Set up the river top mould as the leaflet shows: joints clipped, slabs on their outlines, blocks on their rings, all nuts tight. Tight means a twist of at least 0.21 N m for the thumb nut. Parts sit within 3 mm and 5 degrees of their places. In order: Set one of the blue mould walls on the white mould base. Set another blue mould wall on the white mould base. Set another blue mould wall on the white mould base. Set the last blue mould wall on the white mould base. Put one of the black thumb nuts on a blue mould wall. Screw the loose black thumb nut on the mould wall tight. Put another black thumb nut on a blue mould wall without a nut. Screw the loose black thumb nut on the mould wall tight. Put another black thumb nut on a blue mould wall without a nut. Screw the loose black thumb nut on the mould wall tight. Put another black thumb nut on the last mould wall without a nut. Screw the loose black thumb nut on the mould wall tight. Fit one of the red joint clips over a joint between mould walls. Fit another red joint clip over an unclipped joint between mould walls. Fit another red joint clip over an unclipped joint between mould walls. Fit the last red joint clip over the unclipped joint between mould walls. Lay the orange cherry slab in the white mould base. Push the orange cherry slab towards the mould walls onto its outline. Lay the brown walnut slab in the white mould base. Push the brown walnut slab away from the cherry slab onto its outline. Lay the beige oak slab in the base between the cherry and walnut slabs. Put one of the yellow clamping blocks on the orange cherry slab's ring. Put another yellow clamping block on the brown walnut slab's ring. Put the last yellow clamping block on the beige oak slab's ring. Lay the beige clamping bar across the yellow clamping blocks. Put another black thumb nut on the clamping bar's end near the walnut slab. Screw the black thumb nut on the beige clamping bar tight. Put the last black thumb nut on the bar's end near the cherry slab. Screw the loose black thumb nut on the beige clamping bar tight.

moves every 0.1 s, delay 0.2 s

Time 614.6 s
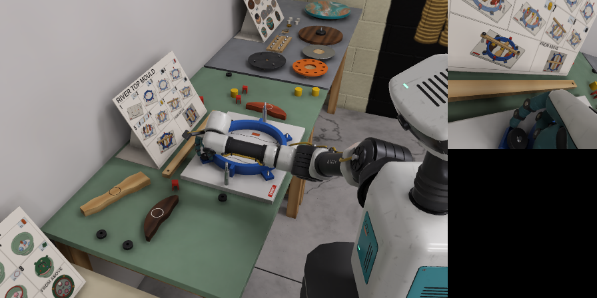C538 R480728538500600500463500593008t498530625i532562626m506545569r490541562l478540556e559686473

Rt511508500
Rt511507499i494491497
Rt511507499i493491497
Rt512507498i493491496
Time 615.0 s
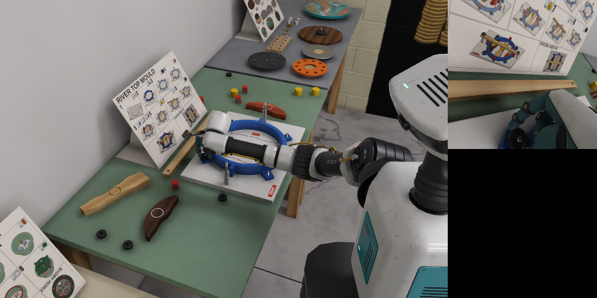C538 R480728538500600500463500593003t501534625i530559626m506545569r490541562l478540556e559686473

Rt512508498i492491496
Rt513509497i492491496
Rt514510497i493490496
Rt513512496i494489496
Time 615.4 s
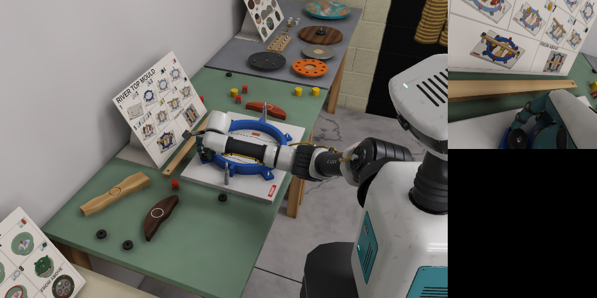C538 R480728538500600500463500593009t505530624i523563626m506545569r490541562l478540556e559686473

Rt512513496i496488496
Rt507500500i496500500
Rt506498500i498503500
Rt504496500i498505500
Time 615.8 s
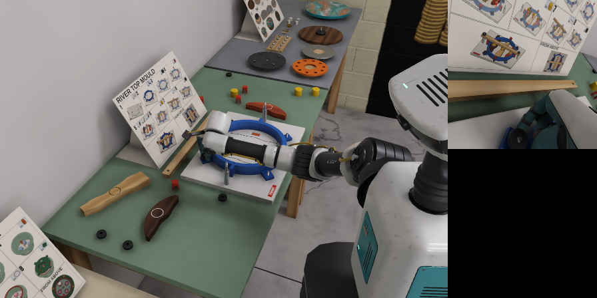C538 R480728538500600500463500593013t513527624i516566626m506545569r490541562l478540556e559686473

Rt500497500i501503500
Rt492498500i507501500
Rt485503500i514496500
Rt484507500i516493500
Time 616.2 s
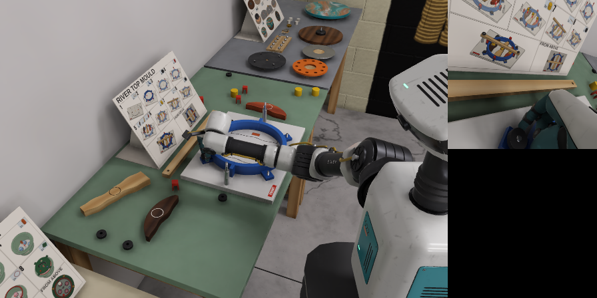C538 R480728538500600500463500593018t514524624i517570626m506545569r490541562l478540556e559686473

Rt489509500i510492499
Rt499510500i502491499
Rt507512499i494488497
Rt510513498i492487496
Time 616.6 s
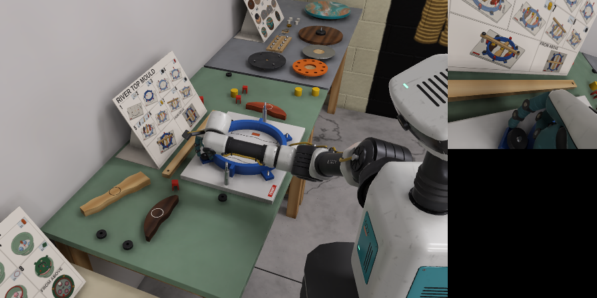C538 R480728538500600500463500593003t499534625i532560625m506545569r490541562l478540556e559686473

Rt511507499i494491497
R501498499
Rt512507499i494492497
Rt513507498i493492496
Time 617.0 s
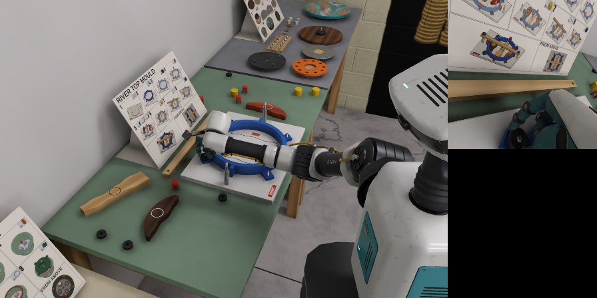C538 R480728538500600500463500593003t501534624i529559625m506545569r490541562l478540556e559686473

Rt514507498i492492496
Rt515508497i492491496
Rt516509497i493490496
Ri494490496
